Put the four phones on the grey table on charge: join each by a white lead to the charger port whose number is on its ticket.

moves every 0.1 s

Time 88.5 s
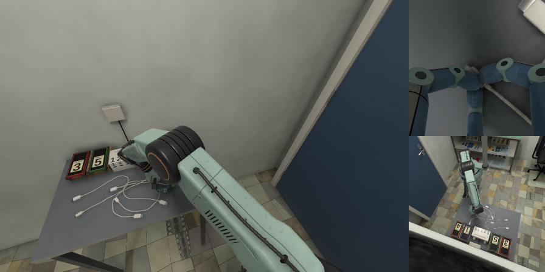C544 R459673346551586491416552516005t500496629i513504632m487505632e482570307

R500492500t500500501
R500495500
Rt500501500
hold
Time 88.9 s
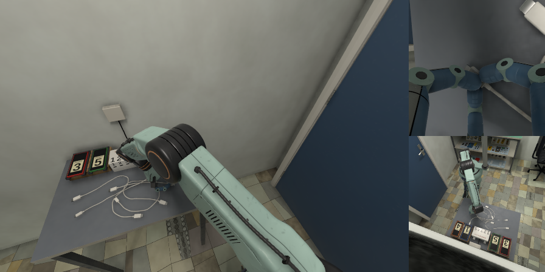C544 R459671346551586491416552516004t500497629i513504632m487505632e482568307

hold
R500495500500498500500
R500489500500496500500
R501484502500491500500
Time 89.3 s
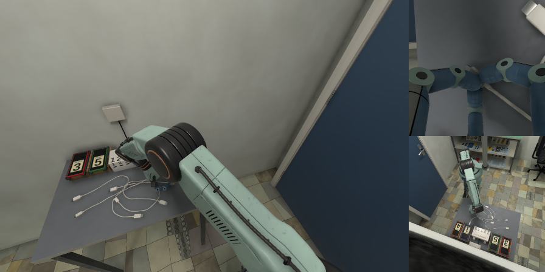C544 R459669346551586492415552514004t500497629i513505633m487505632e483566306

R503481504500485500500
R505482507500479500500
R507487510500474500500
R508492512500471500500
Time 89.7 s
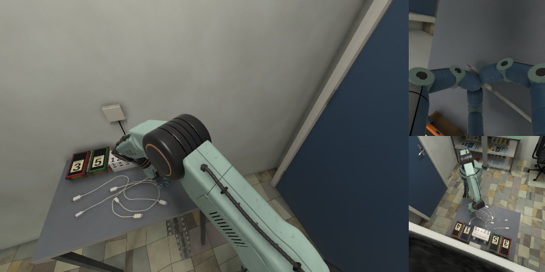C544 R462662350551586507415551488004t500497629i513505632m487505632e485558302

R508496513500470501500
R509498513500470501500
R509499513500471500500
R509499514500471500500
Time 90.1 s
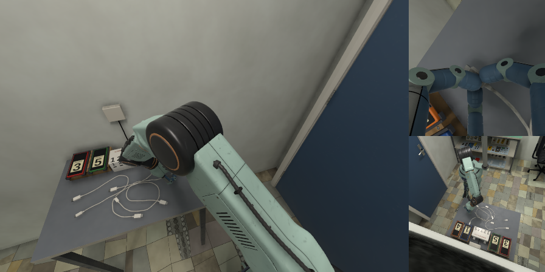C544 R465661356542586528428551452004t500497629i513505632m487505632e490549300

R510499514500471501500
R510499514500471501500
R509500514500471500500
R507500514500471500500
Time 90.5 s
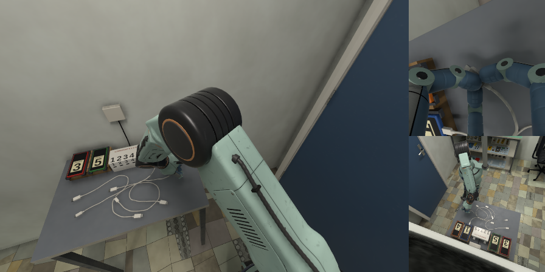C544 R469661362526587543456550426004t500497629i513505632m487505632e497542299

R506500515500471501500
R504502515499471501500
R502503515499471500500
R497504516500471500500
